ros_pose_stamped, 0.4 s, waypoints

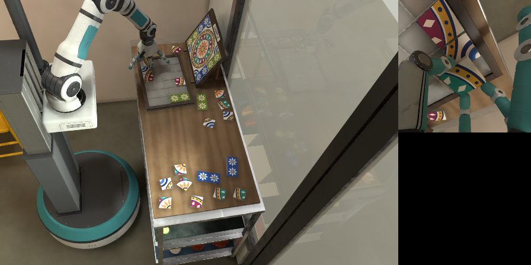R 427 397 84, -1 10 -99, -9 99 10, 53, tips 0 -35 147, 100 -32 140, 20 28 147, -20 28 146, -103 -33 138. Base. Camera 313 -1005 1539, 17 52 -83, 98 -18 9
pose: {position: {x: 0.4266, y: 0.3965, z: 0.0835}, orientation: {x: 0.046, y: -0.998, z: -0.052, w: 0.001}}
gripper: {position: 0.0533}
thumb: {thumb_x: 0.0000, thumb_y: -0.0351, thumb_z: 0.1468}
index: {index_x: 0.0998, index_y: -0.0324, index_z: 0.1396}
middle: {middle_x: 0.0199, middle_y: 0.0280, middle_z: 0.1470}
ring: {ring_x: -0.0199, ring_y: 0.0282, ring_z: 0.1463}
little: {little_x: -0.1026, little_y: -0.0328, little_z: 0.1380}
base: {forward: 0.0000, left: 0.0000, turn_left: 0.000}

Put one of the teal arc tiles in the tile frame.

pose: {position: {x: 0.4232, y: 0.2862, z: 0.0678}, orientation: {x: 0.029, y: -0.996, z: -0.079, w: 0.002}}
gripper: {position: 0.0385}
thumb: {thumb_x: 0.0000, thumb_y: -0.0306, thumb_z: 0.1457}
index: {index_x: 0.0996, index_y: -0.0324, index_z: 0.1398}
middle: {middle_x: 0.0182, middle_y: 0.0245, middle_z: 0.1460}
ring: {ring_x: -0.0189, ring_y: 0.0262, ring_z: 0.1456}
little: {little_x: -0.1025, little_y: -0.0327, little_z: 0.1381}
base: {forward: -0.0002, left: 0.0000, turn_left: 0.000}
